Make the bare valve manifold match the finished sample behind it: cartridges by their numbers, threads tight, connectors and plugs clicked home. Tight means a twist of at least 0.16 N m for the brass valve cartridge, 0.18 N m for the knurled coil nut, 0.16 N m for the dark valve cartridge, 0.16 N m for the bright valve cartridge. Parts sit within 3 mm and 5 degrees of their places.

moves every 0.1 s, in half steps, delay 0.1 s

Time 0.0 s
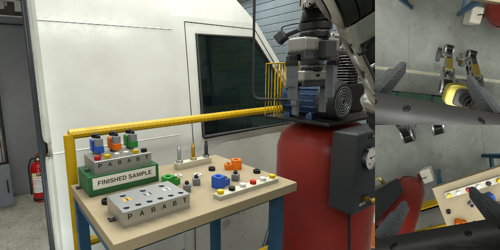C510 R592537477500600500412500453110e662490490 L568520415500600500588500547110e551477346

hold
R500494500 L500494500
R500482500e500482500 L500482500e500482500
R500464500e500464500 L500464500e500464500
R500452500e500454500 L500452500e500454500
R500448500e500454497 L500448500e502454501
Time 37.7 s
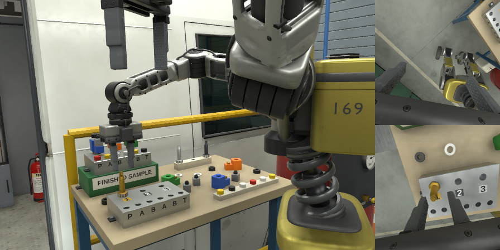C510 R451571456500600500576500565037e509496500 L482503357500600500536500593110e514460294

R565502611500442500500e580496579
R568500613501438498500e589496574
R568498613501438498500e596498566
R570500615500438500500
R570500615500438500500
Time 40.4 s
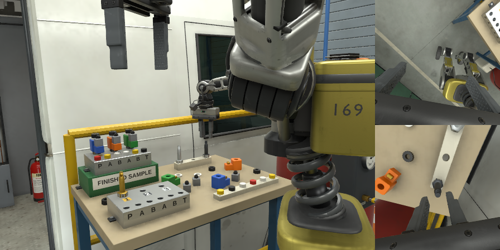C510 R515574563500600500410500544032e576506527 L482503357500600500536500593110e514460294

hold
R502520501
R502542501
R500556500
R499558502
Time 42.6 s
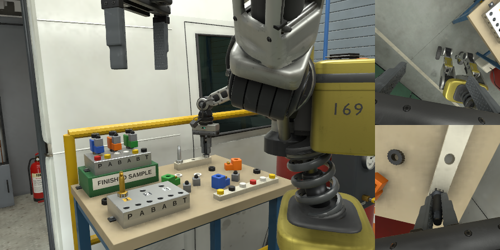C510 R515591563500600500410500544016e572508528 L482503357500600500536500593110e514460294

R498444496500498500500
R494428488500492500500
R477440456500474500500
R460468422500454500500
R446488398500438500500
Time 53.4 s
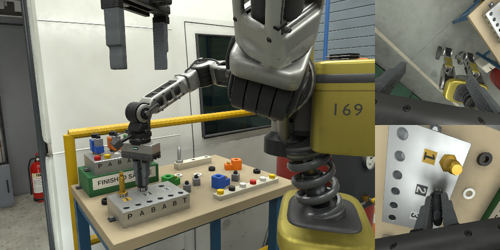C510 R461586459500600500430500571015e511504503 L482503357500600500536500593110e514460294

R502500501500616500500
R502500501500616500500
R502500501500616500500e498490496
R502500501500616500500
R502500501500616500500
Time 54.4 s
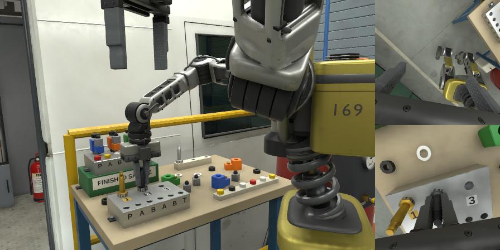C510 R461586459500600500595500531015e510501502 L482502358500600500536500593110e514460294

R501500498500608500500
R501500498500568500500
R500500500500526500500
hold
hold
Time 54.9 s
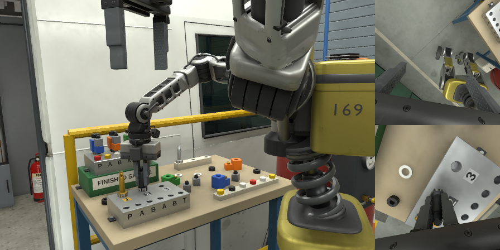C510 R461586459500600500598500479015e510500502 L482503357500600500536500593110e514460294

R500500500500500500510
R500500500500490500500
R500500500500450500500
R500500500500410500500
R500500500500390500500
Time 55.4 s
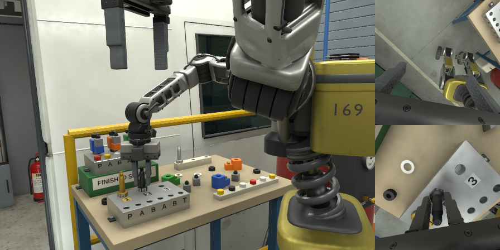C510 R461586459500600500599500513025e510501502 L482503357500600500536500593110e514460294

R500500500500384500500
R500500500500384500500e502498501
R500500500500384500500
R500500500500384500500
R500500500500384500500
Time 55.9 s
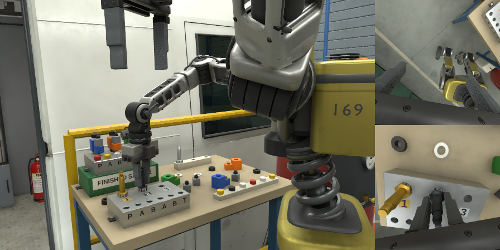C510 R461586459500600500536500593025e510502502 L482503357500600500536500593110e514460294

R500500500500384500500
R500500500500384500500
R500500500500384500500
R500500500500384500500e500500500
R500500500500384500500
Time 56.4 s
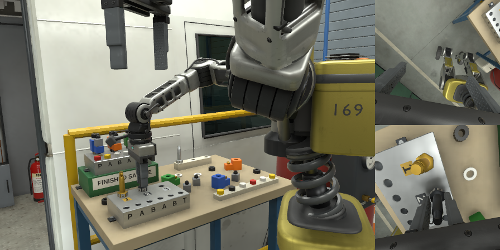C510 R461586459500600500435500576025e511503503 L482503357500600500536500593110e514460294

R500500500500384500500
R500500500498384499500
R500500500498384499500
R500500500500384500500e502498501
R500500500500384500500
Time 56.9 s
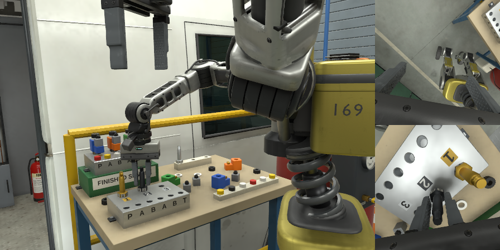C510 R461586459500600500402500479025e511504504 L482503357500600500536500593110e514460294

R500500500500384500500
R500500500500384500500
R500500500500384500500
R500500500500384500500e502496501
R500500500500384500500
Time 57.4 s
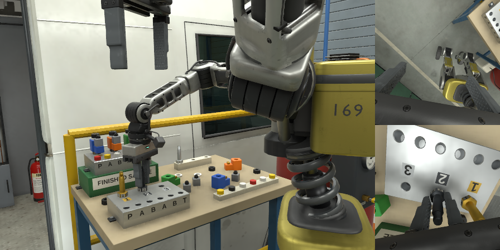C510 R461586459500600500472500404025e511505504 L482502357500600500536500593110e514460294

R500500500500392500475
R500500500500432500500
R500500500500484500500
R500500500500544500500
R500500500500592500500
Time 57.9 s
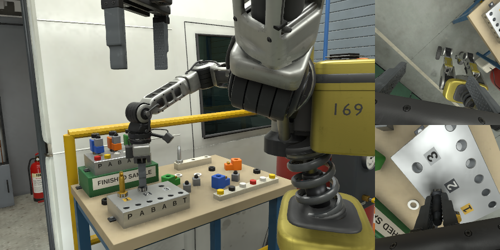C510 R461586459500600500510500400016e511506504 L482503357500600500536500593110e514460294

R500500500500612500500e500496500
R499500502500616500500
R499500502500616500500
R499500502500616500500e500496500
R499500502500616500500 Le502504501
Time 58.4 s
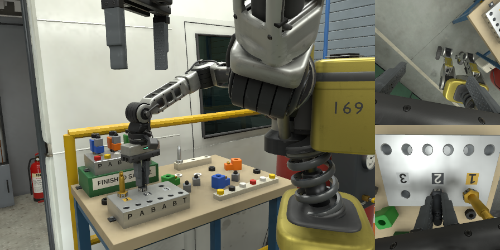C510 R461586459500600500418500443016e511505504 L482502357500600500536500593110e514459294

R499500502500618500500e497490495
R500500503500618500500
R500500503500616500500
R502500501500616500500
R502500501500616500500
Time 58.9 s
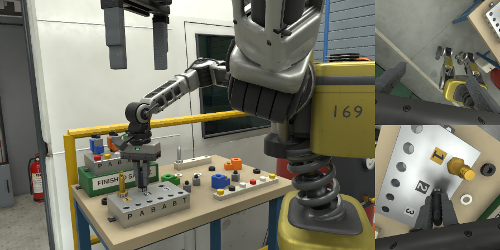C510 R461586459500600500411500545016e511504503 L482502357500600500536500593110e514460294

R502500501500616500500
R502500501500616500500
R502500501500616500500e500494500
R502500501500616500500
R502500501500616500500
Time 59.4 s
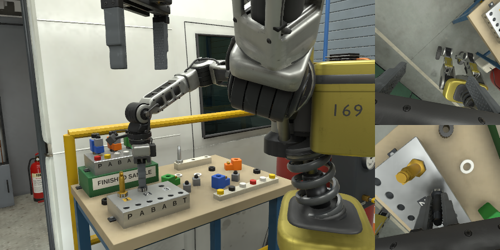C510 R461587459500600500497500600016e510503503 L482502357500600500536500593110e514460294

R502500501500616500500e498490496
R503500500500616500500
R503500500500616500500
R501500498500616500500
R501500498500616500500
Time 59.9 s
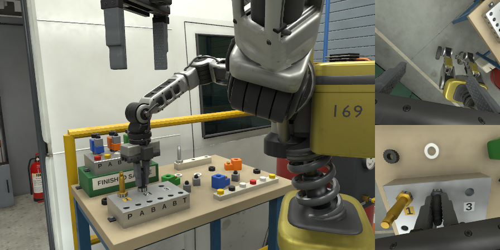C510 R461587459500600500587500550016e510501502 L482503358500600500536500593110e514460294

R501500498500616500500
R501500498500608500500
R501500498500568500500e497488495
R500500500500526500500
hold
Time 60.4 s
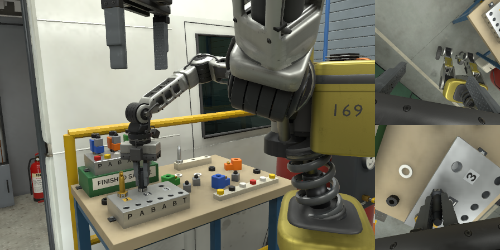C510 R461587459500600500598500479016e510499501 L482502357500600500536500593110e514460294

hold
R500500500500498500522
R500500500500490500500
R500502500500450500500
R500502500500408500500
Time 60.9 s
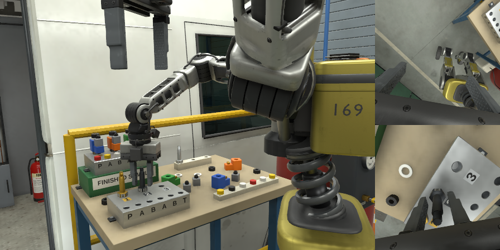C510 R461587459500600500600500494038e510500502 L482503357500600500536500593110e514460294

R500502500500386500500
R500504500500382500500
R500504500500380500500
R500504500500380500500
R500504500500382500500e500502500
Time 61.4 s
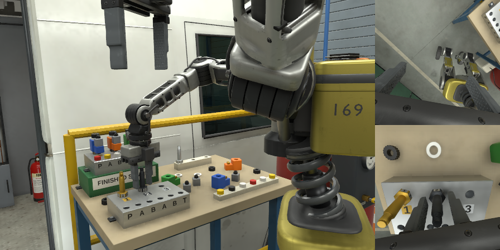C510 R461588459500600500552500585038e510503503 L482503357500600500536500593110e514460294

R500504500500382500500
R498502499500382500500
R500504500500382500500
R500504500500380500500
R500504500500380500500
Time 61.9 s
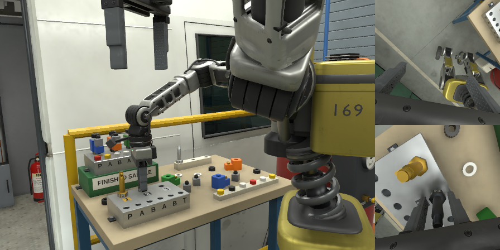C510 R461589459500600500448500585038e510505503 L482503357500600500536500593110e514460294

R499502502500382500500e500500500
R499504502500382500500
R500504500500382500500
R503504500500380500500
R500502500500380500500
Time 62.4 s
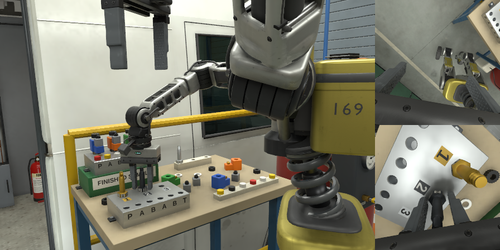C510 R461590459500600500400500492038e510506503 L482503357500600500536500593110e514460294

R500504500500382500500e500502500
R500504500500382500500
R500502500500386500500
R500502500500418500500
R500502500501452498487
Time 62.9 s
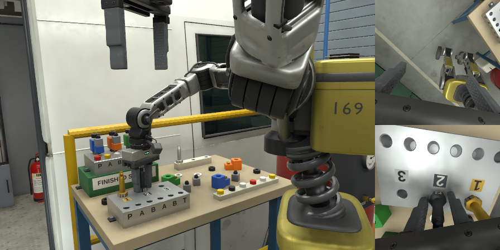C510 R461590459500600500452500412038e511507503 L482503357500600500536500593110e514460294

R500500500501478498500
R500500500500494500500
hold
R500500500500502500497
hold
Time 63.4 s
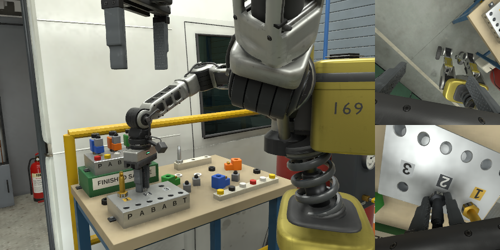C510 R461590459500600500461500408027e510507503 L482503357500600500536500593110e514460294

hold
R500500500500548500500
R500500500500598500500e498494499 Le500502500
R500500500500616500500
R500500500500618500500
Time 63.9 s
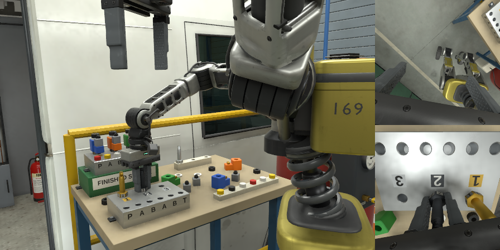C510 R461590459500600500418500443027e510506503 L482503357500600500536500593110e514460294

R500500500500618500500
R500500500500618500500e500496500
R500500500500620500500
R500498500500620500500
R500498500500618500500e500496500
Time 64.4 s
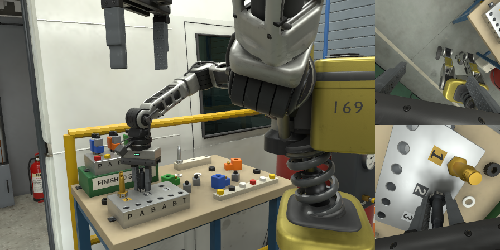C510 R461591459500600500412500548027e510506503 L482503357500600500536500593110e514459294

R500498500500618500500 Le502504501
R500498500500618500500e500494500
R500498500500618500500 Le502504501
R500498500500618500500e497488495
R500498500500618500500
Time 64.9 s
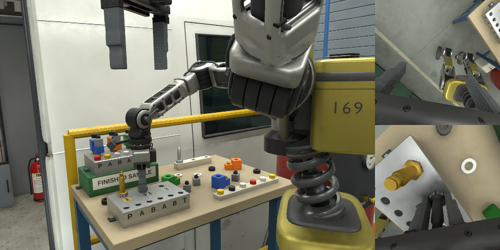C510 R461591459500600500502500600027e510505502 L482503357500600500536500593110e514460294

R500498500500618500500
R500498500500616500500
R500498500500598500500
R500498500500576500500
R500498500500544500500
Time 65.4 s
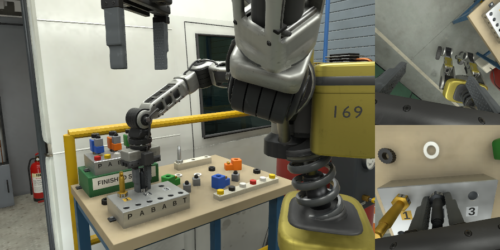C510 R461591459500600500581500558029e510504502 L482502357500600500536500593110e514461294

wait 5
R500498500
hold
hold
R500496500500502500510
R500496500500502500508
R500496500
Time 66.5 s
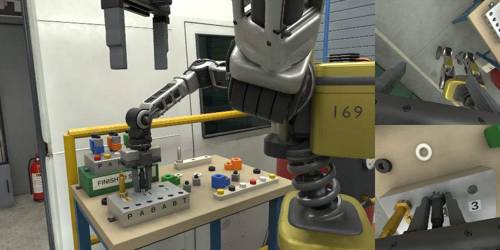C510 R461590459500600500585500553039e510504502 L482503357500600500536500593110e514461294

hold
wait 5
R500502500
hold
hold
hold
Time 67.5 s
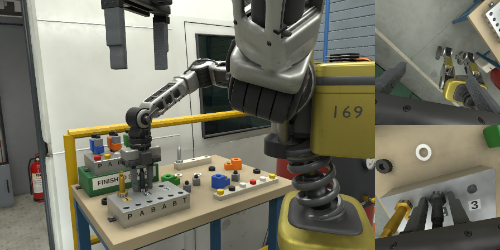C510 R461590459500600500585500552037e510504502 L482503357500600500536500593110e514461294

R501488498
R501470498
R500440500
R499420502
R502424504500498500500
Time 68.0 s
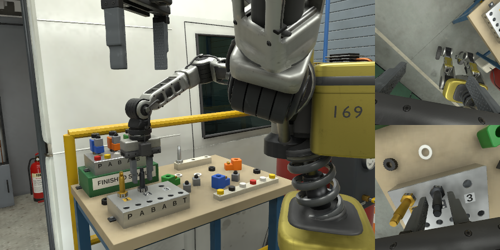C510 R461579459500600500585500552037e512498503 L482503357500600500536500593110e514461294

R504442514501490498500
R514468547501464498500e532480528
R524490583500436500496
R532500610500416500500
R537502624500406500500
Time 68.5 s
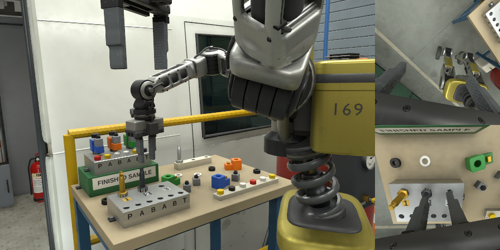C510 R466571475500600500556500583033e523495513 L482503357500600500536500593110e514460294

R537500627500404500500
R537500624500404500500
R536500621501404498500
R536500621501404498500e567510525
R535502620500406500500e559508519
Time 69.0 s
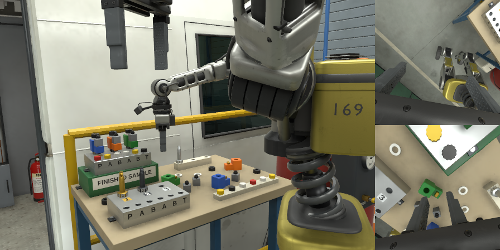C510 R476571508500600500472500596033e544499524 L482503357500600500536500593110e514460294

R533504619500408500500e553508514
R533508616502408501500e538510510
R533512616502408501500
R529512598501422498500
R520510567501446498500
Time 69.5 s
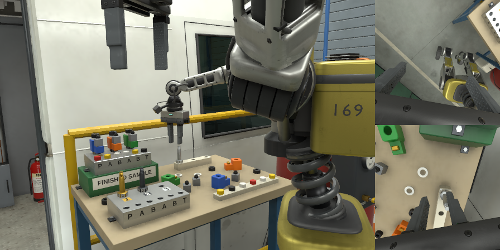C510 R484573539500600500411500546033e554502527 L482502358500600500536500593110e514460294

R510506536500468500500
hold
hold
hold
R500500500
R500504500
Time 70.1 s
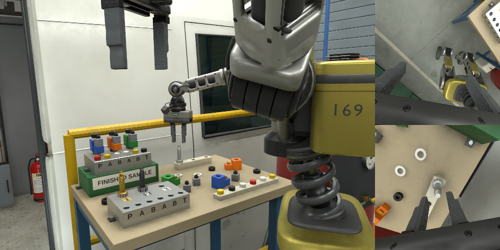C510 R486574543500600499406500534033e554503527 L482503357500600500536500593110e514460294

R500520500502500501500
R500540500503500500500
R500552500
R499556502
R502552501
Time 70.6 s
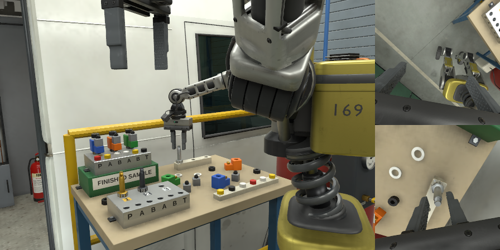C510 R486584543500600501406500533033e552506527 L482503357500600500536500593110e514460294

R500544500
R500528500
R500514500
R500506500
R500502500
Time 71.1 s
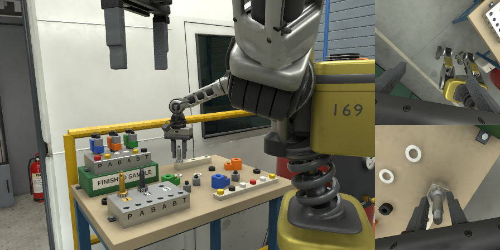C510 R486591543500600501406500533033e550509526 L482503357500600500536500593110e514460294

hold
R500500500500500500468
R500500500
hold
hold
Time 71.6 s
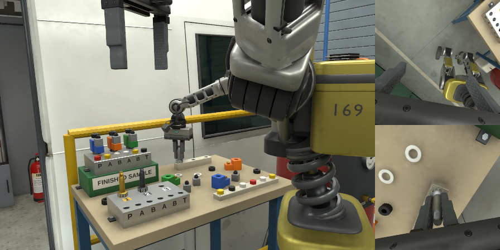C510 R486591543500600501406500533016e550509526 L482503357500600500536500593110e514460294

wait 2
R500486500
R500468500
R499442494500496500500
R497426482500486500500
R491440447500458500500e510470500
R486468409500426500500
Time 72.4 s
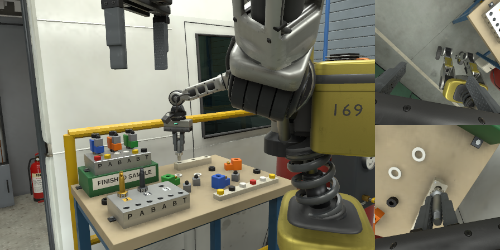C510 R485578541500600501403499526016e554504527 L482503358500600500536500593110e514460294

R481490380500404500500
R480498369498394499500
R479500366498390499500
R479500363498390499500
R479500363500390500500e438490481
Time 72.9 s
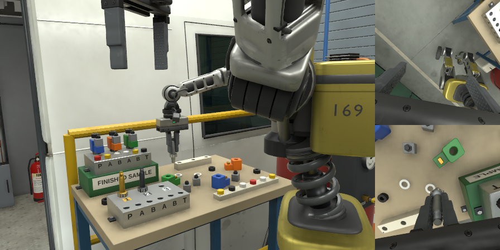C510 R480576507500600501422500438016e546502525 L482502358500600500536500593110e514460294

R479498366499390502500e429488474
R478498367498390499500e425490469
R482500375498398499500e422494460
R485498406500424500500e443500469
R492496443499454502500e467502481
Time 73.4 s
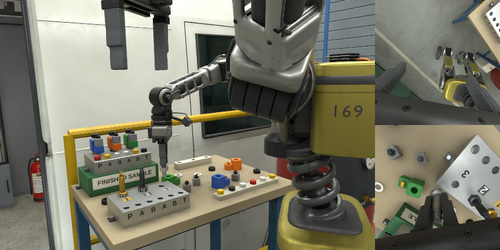C510 R475576472500600500509500400016e527500516 L482503357500600500536500593110e514460294

R497500475498478499500e483498489
hold
hold
hold
R502510501500500503500
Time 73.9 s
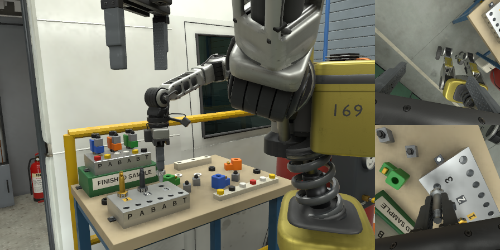C510 R474576467500600500523500403016e525500515 L482503357500600500536500593110e514460294

R502520501502498501500
R502524501500496500500
R499522502
R500522500
R501520498
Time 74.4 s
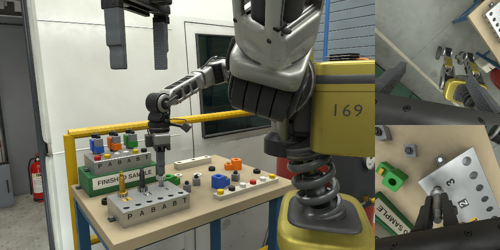C510 R474582468500600500525500403016e524503515 L482503357500600500536500593110e514460294

R500518500
R500514500500508500500
R500508500500548500500
R500504500500590500500
R500504500500612500500
